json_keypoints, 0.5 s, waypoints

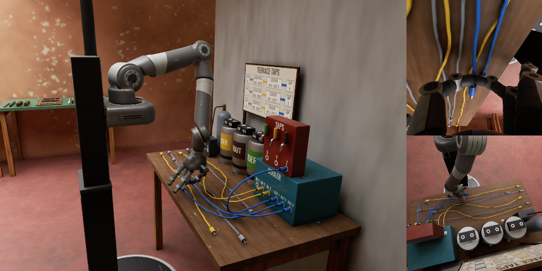R 357 -4 53, -7 23 -97, -99 -16 3, 0, tips 0 -13 159, 30 107 171, 0 9 161, -30 106 170. Base. Camera -150 -1258 696, 40 87 -28, 91 -41 2
{"arm": {"points": [365.9, -32.0, 169.3, 367.3, -2.4, 52.6, 347.6, -5.5, 53.3], "thumb": [0.0, -12.7, 159.1], "index": [30.3, 107.3, 170.8], "middle": [0.0, 9.0, 161.0], "ring": [-30.3, 106.5, 169.7]}, "base": [0.0, 0.0, 0.000]}

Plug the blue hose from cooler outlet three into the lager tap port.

{"arm": {"points": [421.8, -34.4, 167.3, 427.8, -5.9, 50.5, 407.9, -4.5, 51.5], "thumb": [0.0, 6.4, 145.2], "index": [30.3, 108.8, 170.0], "middle": [0.0, -20.4, 138.3], "ring": [-30.3, 94.1, 176.3]}, "base": [-0.1, 0.0, 0.000]}
